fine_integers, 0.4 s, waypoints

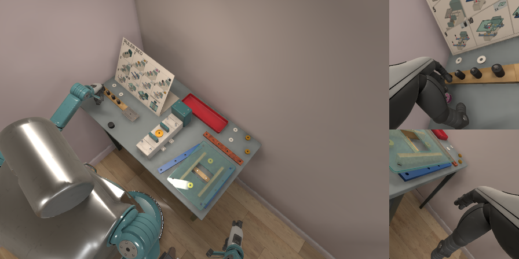R 223 -535 72, 0 0 -100, 100 0 0, 96, tips 15 -12 123, 21 106 124, 4 106 125. L 505 420 50, 0 -1 -100, -89 -47 1, 33, tips 15 -14 110, 15 -81 110, 6 -43 74. Base. Camera 111 -334 1120, 41 16 -90, 49 -87 7
22349,-53504,7240,22213,22215,4,9600,1502,-1200,12308,2122,10562,12426,404,10632,12533,50523,41994,4956,26804,-16191,25,3350,1529,-1351,11022,1532,-8061,11048,598,-4341,7399,0,0,0

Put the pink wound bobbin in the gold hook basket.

22368,-53505,7258,22214,22215,0,9600,1500,-1198,12309,2123,10560,12426,403,10630,12534,50929,48679,3082,29353,-11124,-45,3340,1532,-1349,11016,1537,-8044,11045,572,-4306,7335,3,23,-1
